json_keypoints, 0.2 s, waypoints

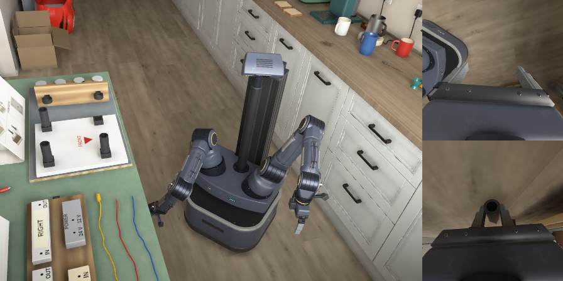R 280 -397 60, -27 -55 -79, 90 -44 0, 31. L 355 416 636, 0 0 -100, 87 50 0, 110. Base. Camera 1496 555 1879, -70 -35 -63, -51 86 9
{"right": {"points": [312.8, -330.9, 154.7, 257.7, -385.4, 59.6, 303.3, -407.8, 59.7]}, "left": {"points": [354.5, 416.9, 756.4, 411.0, 448.9, 636.4, 298.3, 384.1, 636.5]}, "base": [0.0, 0.0, 0.000]}

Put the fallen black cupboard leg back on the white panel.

{"right": {"points": [326.0, -337.5, 265.5, 289.0, -381.1, 159.5, 306.3, -391.6, 159.8]}, "left": {"points": [354.3, 416.3, 755.9, 410.9, 448.3, 635.9, 298.1, 383.5, 635.9]}, "base": [0.3, 0.2, 0.000]}
